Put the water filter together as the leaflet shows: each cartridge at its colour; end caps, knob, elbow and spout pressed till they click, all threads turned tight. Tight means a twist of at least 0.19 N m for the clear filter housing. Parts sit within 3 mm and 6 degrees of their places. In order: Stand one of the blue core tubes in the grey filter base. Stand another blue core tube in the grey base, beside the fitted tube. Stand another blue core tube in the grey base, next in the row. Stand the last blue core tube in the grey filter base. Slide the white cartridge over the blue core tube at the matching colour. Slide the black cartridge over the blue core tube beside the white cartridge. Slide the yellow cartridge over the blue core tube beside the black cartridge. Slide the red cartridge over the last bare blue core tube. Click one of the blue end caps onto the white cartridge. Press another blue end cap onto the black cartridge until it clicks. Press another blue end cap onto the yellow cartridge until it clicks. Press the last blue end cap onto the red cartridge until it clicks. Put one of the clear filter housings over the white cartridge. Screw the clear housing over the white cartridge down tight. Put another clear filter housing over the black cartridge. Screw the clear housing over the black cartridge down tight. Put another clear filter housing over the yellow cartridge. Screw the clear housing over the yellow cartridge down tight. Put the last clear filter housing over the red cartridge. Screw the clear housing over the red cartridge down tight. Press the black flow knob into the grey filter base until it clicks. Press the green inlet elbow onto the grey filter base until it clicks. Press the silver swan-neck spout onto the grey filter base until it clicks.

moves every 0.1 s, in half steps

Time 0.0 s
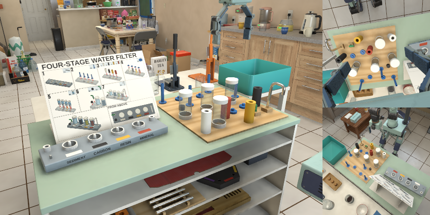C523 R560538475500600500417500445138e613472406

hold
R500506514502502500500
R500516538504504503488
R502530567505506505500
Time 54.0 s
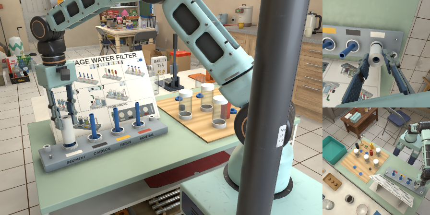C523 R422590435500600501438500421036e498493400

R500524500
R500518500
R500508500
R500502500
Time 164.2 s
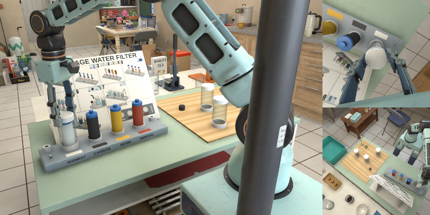C523 R422585435499600501456500410054e498492396

R500502500498612500500e484504475
R500502500498610500500
R500502500498610500500
R500502500498610500500
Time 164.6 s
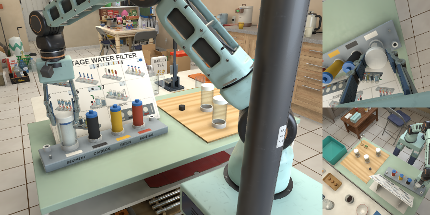C523 R422585435500600500403500474054e494493391

R500502500498612502500
R500502500500610502500
R500502500500614500500
R500502500500614500500
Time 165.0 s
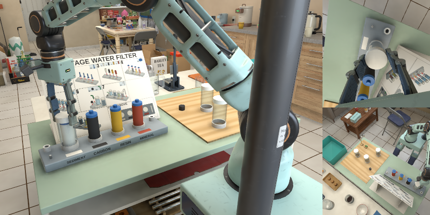C523 R422585435500600500416500555054e492494387

R502500500500612500500
R502500500500594500500
R502500500500572500500
R504500501500560500500
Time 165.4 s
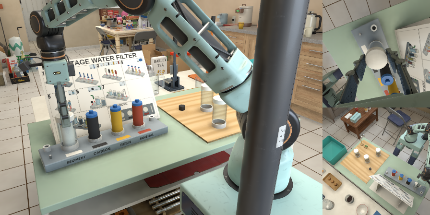C523 R422585435500600500464500593055e490495383

R502500500500550500500
R500500498500530500500
hold
hold
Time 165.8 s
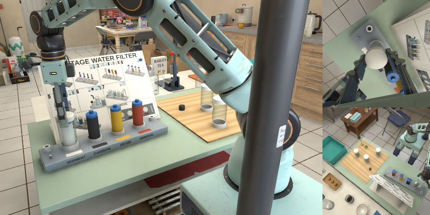C523 R422585435500600501480499598054e489495382

R500500500498504500514
hold
hold
hold
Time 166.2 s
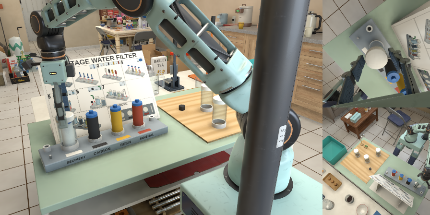C523 R422585435500600500482500598068e489496382

hold
hold
R502476500
R512454502500498500500
R543446513502492498500
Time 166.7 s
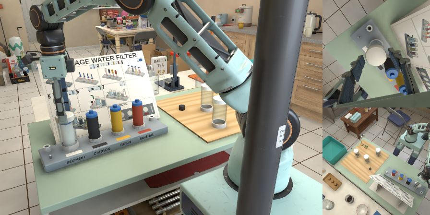C523 R423580436500600500481500598068e491494382

R573456523501488496500e544462493
R589466528500486498500
R595478529501484496503
R598486531501484496500
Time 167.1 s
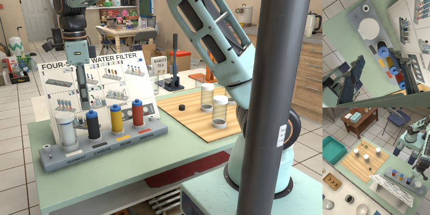C523 R441573441501600501471499596070e502485381

R598492531501484496503
R598496531501484496500
R596498531501484494500
R597498529501484494500
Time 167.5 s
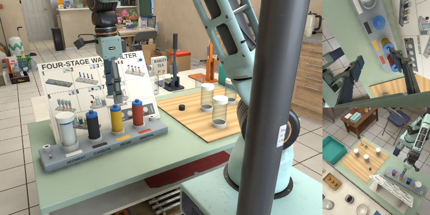C523 R463572448503600502459500591073e515478382

R597500529503486496504
R598502531503486496500
R600504532501484496500
R598504531501484496500
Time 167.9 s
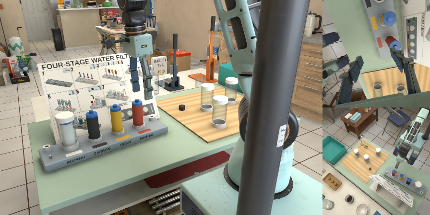C523 R485572455505600503448500586077e527474382

R596504531503484496503
R598506531503484496500
R597508529503486496500
R597508529503486496500
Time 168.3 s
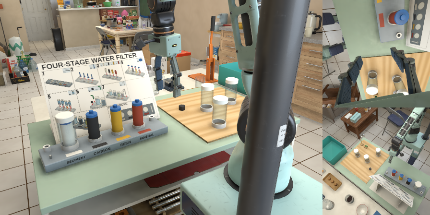C523 R507574461506600506438499579080e535472382

R597508529503484496500
R598510531503484496500
R598512531503484496500
R596514531503484496500
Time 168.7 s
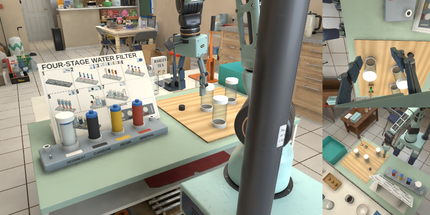C523 R528576468507599508429499570080e540471383

R594514531503486496500
R589514528503486496500
R583516525503486496500e491506519
R564516520503490496500
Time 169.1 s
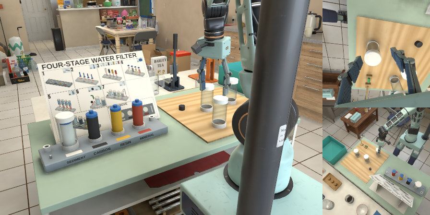C523 R548579474508599510422500562080e540472388

R538514514502494498500
R519508507
hold
hold
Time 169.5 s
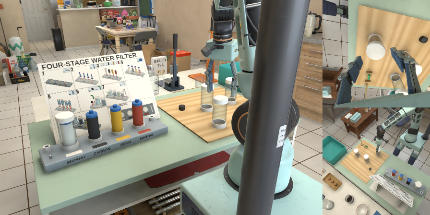C523 R554581476508599511420499560080e539473390

hold
R498516500500500498500
R498532500500498498500
R498538500
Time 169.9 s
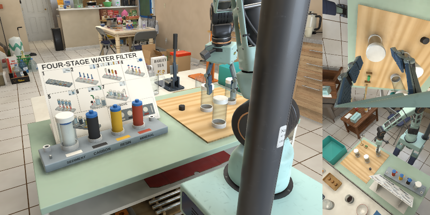C523 R553585476509599511419500559080e537474391

R500534500
R500526500
R500518500
R500510500
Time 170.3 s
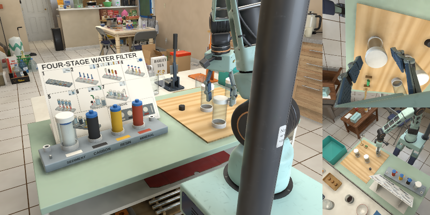C523 R553591476509599511419500559080e535475394

hold
hold
R500500500500500500465
hold
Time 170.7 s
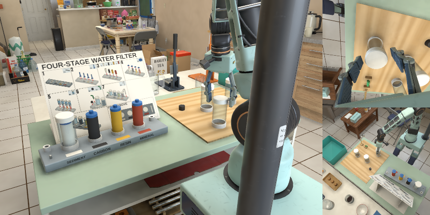C523 R553591476509599511419500559075e535475395

hold
hold
hold
hold
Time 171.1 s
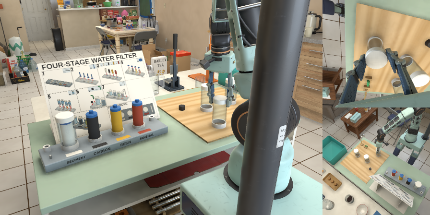C523 R553591476509599511419500559054e535475395

hold
hold
R492478499500494500500
R479456495500482500500
R453444487500460500500
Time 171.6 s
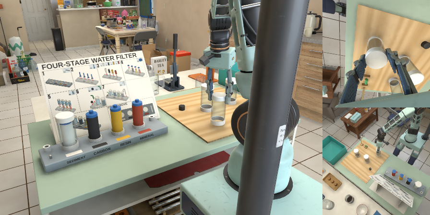C523 R551586475508599512416500554054e537474391

R428444483500438500500
R416450479500428500500
R414456479500426500500
R418462479500428500500
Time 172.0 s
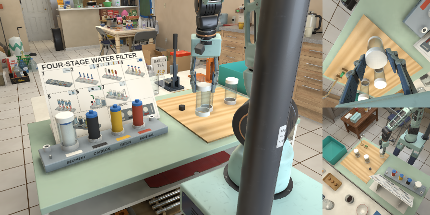C523 R534575471501599515400501505054e546471381

R416464479498428500500
R416464479498428502500
R416468479500428502500
R414468479500426502500
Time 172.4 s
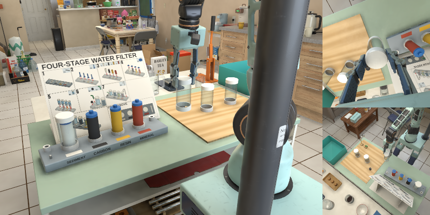C523 R518568467494599513409500458054e548470378

R417470477500426500500
R418472479500428500500
R418472479500430502500
R416474479500428502500
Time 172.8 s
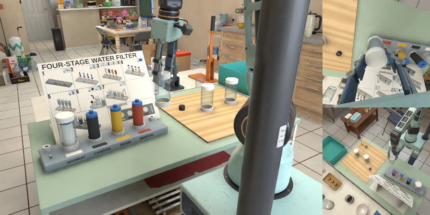C523 R500562462488599508446501416054e544471380

R418476479500428500500
R416476479500426500500
R418478479500428502500
R418478479500428502500e451512519
